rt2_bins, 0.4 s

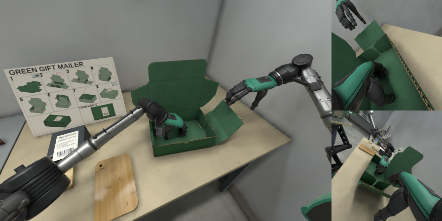R 470 -402 159, 4 25 -97, 14 96 26, 96, tips 16 -11 123, 21 105 124, 4 104 125, -13 103 123, -28 99 105. L 462 -121 17, 1 0 -100, -12 99 0, 57, tips 15 -11 124, 21 -85 125, 4 -82 125, -12 -83 121, -28 -85 109. Base. Head -10 38. Camera 114 -14 505, 73 -14 -68, -17 -99 1

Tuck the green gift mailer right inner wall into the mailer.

0 128 128 128 128 128 128 26 128 138 129 129 120 129 128 122 128 128 126 127 128 127 129 128 128 128 128 128 128 112 129 129 129 128 129 128 128 127 128 128 128 128 128 128 128 128 128 128 128 128
